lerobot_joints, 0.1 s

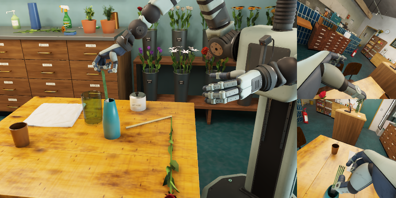R joints 160 8 -23 114 -1 3 46, 543 -382 952, 44 29 -85, 54 -84 0, 16, tips 14 19 91, 14 59 91, 5 37 62, -8 34 55. L joints 141 40 43 139 10 54 43, 497 49 1020, 49 -86 -14, -87 -50 4, 81, tips 13 10 103, 18 -89 104, 3 -89 105, -11 -90 102. Torso joints 589. Camera 986 408 1232, -58 -71 -39, -77 64 -2
{"right_j1.pos": 160.4, "right_j2.pos": 7.9, "right_j3.pos": -22.6, "right_j4.pos": 114.3, "right_j5.pos": -1.4, "right_j6.pos": 2.6, "right_j7.pos": 45.6, "right_grip.pos": 20, "right_thumb_x.pos": 13.8, "right_thumb_y.pos": 19.4, "right_thumb_z.pos": 90.5, "right_index_x.pos": 14.2, "right_index_y.pos": 59.4, "right_index_z.pos": 91.3, "right_middle_x.pos": 5.0, "right_middle_y.pos": 37.1, "right_middle_z.pos": 62.4, "right_ring_x.pos": -8.2, "right_ring_y.pos": 33.8, "right_ring_z.pos": 55.2, "left_j1.pos": 141.1, "left_j2.pos": 40.3, "left_j3.pos": 43.1, "left_j4.pos": 138.8, "left_j5.pos": 10.3, "left_j6.pos": 54.2, "left_j7.pos": 43.0, "left_grip.pos": 100, "left_thumb_x.pos": 12.6, "left_thumb_y.pos": 10.3, "left_thumb_z.pos": 103.3, "left_index_x.pos": 17.8, "left_index_y.pos": -89.0, "left_index_z.pos": 104.3, "left_middle_x.pos": 3.3, "left_middle_y.pos": -89.5, "left_middle_z.pos": 105.3, "left_ring_x.pos": -10.6, "left_ring_y.pos": -90.1, "left_ring_z.pos": 102.1, "t1.pos": 588.5}

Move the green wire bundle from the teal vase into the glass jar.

{"right_j1.pos": 157.8, "right_j2.pos": 8.0, "right_j3.pos": -21.4, "right_j4.pos": 113.9, "right_j5.pos": -1.0, "right_j6.pos": 4.8, "right_j7.pos": 46.7, "right_grip.pos": 20, "right_thumb_x.pos": 14.2, "right_thumb_y.pos": 18.7, "right_thumb_z.pos": 90.5, "right_index_x.pos": 14.0, "right_index_y.pos": 59.2, "right_index_z.pos": 91.3, "right_middle_x.pos": 5.0, "right_middle_y.pos": 36.3, "right_middle_z.pos": 61.7, "right_ring_x.pos": -8.8, "right_ring_y.pos": 33.8, "right_ring_z.pos": 55.4, "left_j1.pos": 141.2, "left_j2.pos": 40.3, "left_j3.pos": 43.1, "left_j4.pos": 138.9, "left_j5.pos": 10.4, "left_j6.pos": 54.3, "left_j7.pos": 43.0, "left_grip.pos": 100, "left_thumb_x.pos": 12.6, "left_thumb_y.pos": 10.3, "left_thumb_z.pos": 103.3, "left_index_x.pos": 17.8, "left_index_y.pos": -89.0, "left_index_z.pos": 104.3, "left_middle_x.pos": 3.3, "left_middle_y.pos": -89.5, "left_middle_z.pos": 105.3, "left_ring_x.pos": -10.6, "left_ring_y.pos": -90.1, "left_ring_z.pos": 102.1, "t1.pos": 588.5}
